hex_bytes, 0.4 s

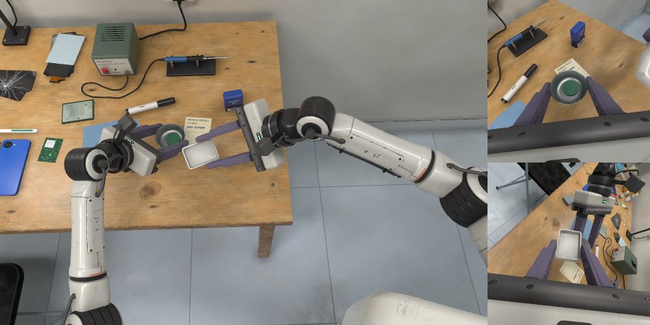R -86 747 380, -78 62 7, -34 -52 78, 50. L -189 829 461, 42 68 60, 82 0 -57, 71. Camera 907, -1 90 43, 100 1 0

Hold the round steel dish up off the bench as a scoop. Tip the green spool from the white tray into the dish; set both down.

76560C99689E832BAAA8D7A36628778257FF7D5864
